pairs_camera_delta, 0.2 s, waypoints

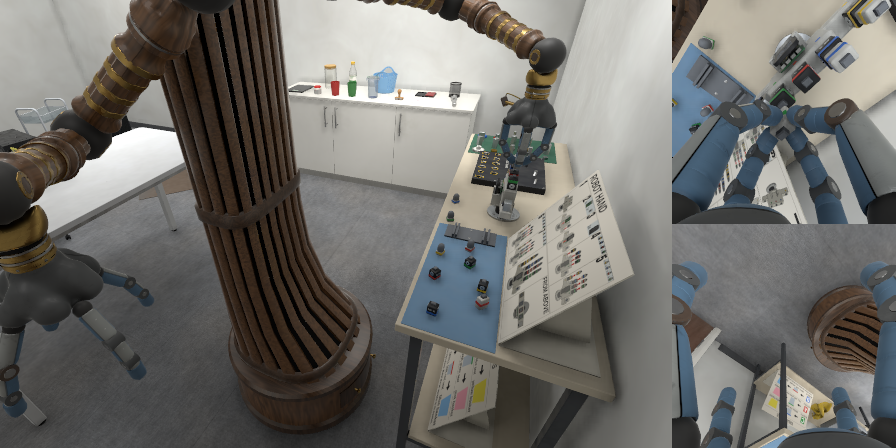R -401 196 568, 3 83 56, 43 -52 74, 195, tips 0 -110 179, 109 0 179, 0 109 179, -109 0 179. L 550 -196 1045, 4 83 56, 43 -52 73, 19, tips 0 18 178, 16 0 178, 0 -21 178, -15 -1 178. Base. Camera 1448, -3 -83 -56

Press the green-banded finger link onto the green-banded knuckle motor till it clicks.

R: position x=+0 y=+0 z=+0 rotation rx=+0.0 ry=+0.0 rz=+0.1 thumb thumb_x=+0 thumb_y=+0 thumb_z=+0 index index_x=+0 index_y=+0 index_z=+0 middle middle_x=+0 middle_y=+0 middle_z=+0 ring ring_x=+0 ring_y=+0 ring_z=+0 | L: position x=-2 y=+8 z=+4 rotation rx=+0.1 ry=-1.0 rz=+0.0 grip=-15 thumb thumb_x=+0 thumb_y=-26 thumb_z=-18 index index_x=-37 index_y=+0 index_z=-29 middle middle_x=+0 middle_y=+39 middle_z=-29 ring ring_x=+37 ring_y=+0 ring_z=-29 | base forward=+0 left=+0 turn_left=+0.0
